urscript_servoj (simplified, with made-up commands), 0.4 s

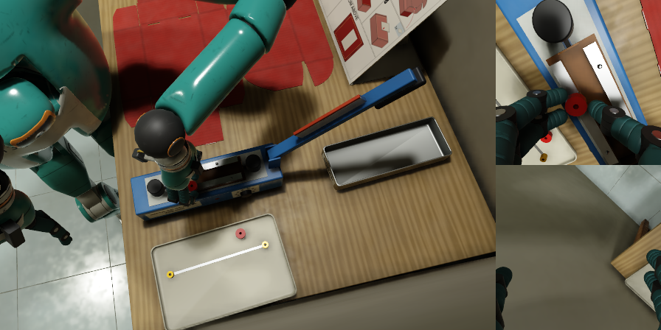R joints 121 41 -83 110 101 -107 -18, 391 -91 285, 20 -43 -88, -27 84 -48, 126, tips 0 -75 146, 12 74 147, -12 74 147. L joints 78 66 -69 125 -97 85 -156, 371 185 103, 2 0 -100, -61 79 -1, 19, tips 0 18 144, 12 -18 146, -12 -18 146. Torso joints 473. Base. Camera 643 172 829, -30 17 -94, 58 81 -5
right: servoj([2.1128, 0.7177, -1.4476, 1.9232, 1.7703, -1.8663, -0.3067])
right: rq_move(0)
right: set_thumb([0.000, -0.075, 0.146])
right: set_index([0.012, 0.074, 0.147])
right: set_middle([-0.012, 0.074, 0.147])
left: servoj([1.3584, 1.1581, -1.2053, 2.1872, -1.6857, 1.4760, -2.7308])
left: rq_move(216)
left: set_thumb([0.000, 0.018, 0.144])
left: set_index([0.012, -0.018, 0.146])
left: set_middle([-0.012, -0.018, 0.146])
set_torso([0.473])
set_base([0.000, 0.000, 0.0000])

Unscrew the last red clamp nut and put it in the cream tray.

left: servoj([1.3541, 1.1582, -1.2088, 2.1841, -1.6897, 1.4685, -2.8522])
left: rq_move(255)
left: set_thumb([0.000, 0.015, 0.145])
left: set_index([0.012, -0.013, 0.147])
left: set_middle([-0.012, -0.012, 0.147])
set_base([0.000, 0.000, 0.0003])
